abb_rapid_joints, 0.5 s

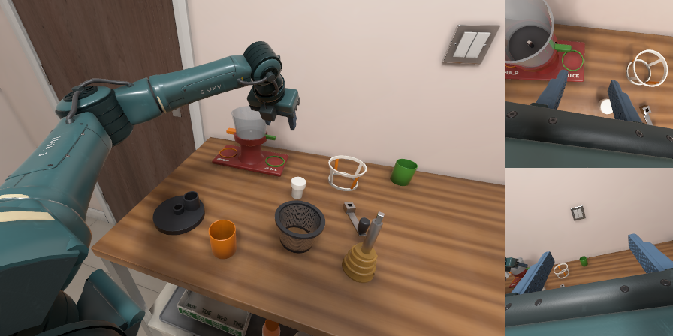R joints 28 95 31 139 -101 59 52, 368 -262 478, 97 24 -7, 24 -97 1, 110. L joints 96 52 -84 86 -112 74 43, 632 321 204, 59 7 -80, 11 -99 0, 60. Torso joints 374. Base. Head 34 34. Camera 102 50 460, 68 47 -56, 57 -82 0
T_ROB_R: MoveAbsJ [27.7,95.5,30.9,139.4,-100.7,58.8,51.5], vmax, fine, tool0;
T_ROB_R: g_MoveTo 110.0;
T_ROB_L: MoveAbsJ [95.8,51.6,-83.5,86.2,-111.5,73.7,42.6], vmax, fine, tool0;
T_ROB_L: g_MoveTo 60.3;
Set_torso [373.9];
Set_base [0.0,0.0,0.0];
Set_head [34.4,34.4];

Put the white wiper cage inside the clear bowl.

T_ROB_R: MoveAbsJ [27.7,95.3,30.9,139.4,-100.7,58.8,51.4], vmax, fine, tool0;
T_ROB_L: MoveAbsJ [91.8,33.8,-86.8,71.6,-114.6,68.5,45.1], vmax, fine, tool0;
